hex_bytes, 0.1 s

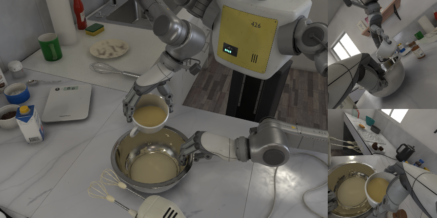R -42 540 613, 2 100 -8, -97 0 -23, 103, tips 10 -3 133, 26 117 131, 8 116 134, -10 113 132. L 58 634 530, -60 79 11, 78 61 -14, 0, tips 17 -40 133, 24 -57 135, 6 -55 135, -11 -57 131. Camera 711, -1 65 76, 100 1 0

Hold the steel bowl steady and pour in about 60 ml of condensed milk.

8067FC8037FC7A37F1256800800800800800800800800800800800800800800800800800800FFE800800800800800800800800800800800800
